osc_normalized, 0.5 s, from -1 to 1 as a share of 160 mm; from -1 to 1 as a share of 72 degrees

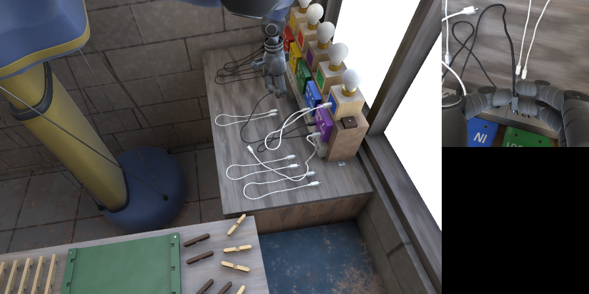R 705 -348 902, 3 -13 -99, 11 99 -13, 4, tips 0 -15 158, 15 9 159, -15 13 159. Camera 297 -1047 1683, 14 57 -81, 93 -36 -10

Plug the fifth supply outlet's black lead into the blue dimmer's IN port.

[0.235, -0.309, -0.114, -0.014, 0.002, -0.091, 0.99, 0.000, -0.022, 0.024, 0.000, 0.014, 0.013, 0.000, 0.014, 0.011]
